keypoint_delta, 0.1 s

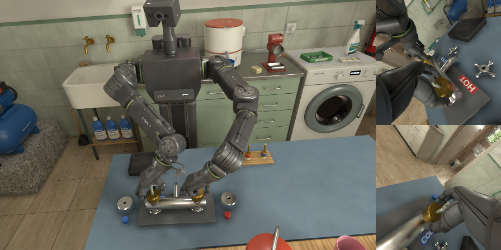R -158 643 514, 0 100 0, -92 0 -39, 48, tips 13 9 104, 20 69 105, 5 70 106, -8 34 55, -18 32 50. L -6 644 515, 0 100 0, 100 0 -8, 48, tips 12 -9 104, 20 -70 105, 5 -69 105, -8 -34 55, -18 -33 50. Base. Camera 735, -3 57 82, 100 6 0

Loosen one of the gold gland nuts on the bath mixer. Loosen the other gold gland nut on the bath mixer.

R500501501493499496510500503t500503500i500495500m500495500r500500499l500500500 L500501500489500501510500500t500494500i500505500m500505500r500500500l500500500 B500500500
